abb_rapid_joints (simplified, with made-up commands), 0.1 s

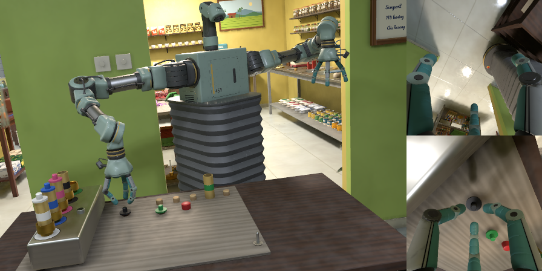R joints 89 107 -117 110 -121 76 82, 209 -581 70, 0 1 -100, 15 99 1, 39, tips 0 -27 147, 24 14 147, -24 14 147. L joints 115 87 -88 123 -131 144 -76, 304 439 338, 0 0 -100, 53 -85 0, 142, tips 0 82 147, 71 -41 147, -71 -41 147. Torso joints 420. Base. Camera 1388 -1049 561, -80 56 -23, 59 80 -10
T_ROB_R: MoveAbsJ [89.5,107.3,-116.8,109.8,-120.5,75.7,81.7], v10, fine, tool0;
T_ROB_R: g_MoveTo 38.8;
T_ROB_R: Set_thumb [0.0,-27.2,146.6];
T_ROB_R: Set_index [23.9,13.6,146.5];
T_ROB_R: Set_middle [-23.8,13.7,146.6];
T_ROB_L: MoveAbsJ [114.8,86.8,-88.2,123.1,-130.9,144.4,-75.8], v10, fine, tool0;
T_ROB_L: g_MoveTo 142.1;
T_ROB_L: Set_thumb [0.0,82.0,146.6];
T_ROB_L: Set_index [71.1,-41.0,146.5];
T_ROB_L: Set_middle [-71.1,-41.0,146.5];
Set_torso [420.0];
Set_base [0.0,0.0,0.0];

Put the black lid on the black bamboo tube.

T_ROB_R: MoveAbsJ [89.6,106.5,-118.7,108.8,-120.1,73.5,82.4], v80, fine, tool0;
T_ROB_R: g_MoveTo 29.4;
T_ROB_R: Set_thumb [0.0,-22.8,146.6];
T_ROB_R: Set_index [19.9,11.6,146.5];
T_ROB_R: Set_middle [-19.9,11.8,146.6];
Set_base [-0.2,-0.1,0.0];
